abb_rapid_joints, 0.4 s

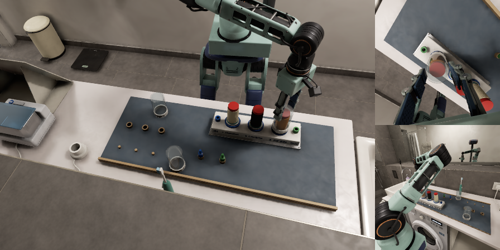R joints 26 55 84 99 -56 80 -163, 469 215 167, 0 0 -100, 78 -63 0, 56. Torso joints 418. Base. Camera 1085 81 914, -55 -19 -81, -20 97 -9
MoveAbsJ [25.6,55.3,84.2,98.6,-56.1,80.3,-162.6], vmax, fine, tool0;
g_MoveTo 56.0;
Set_torso [418.4];
Set_base [0.0,0.0,0.0];

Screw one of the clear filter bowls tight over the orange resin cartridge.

MoveAbsJ [25.6,53.4,82.4,98.9,-54.3,78.5,-153.0], vmax, fine, tool0;
g_MoveTo 46.1;
Set_base [0.0,-0.1,0.0];
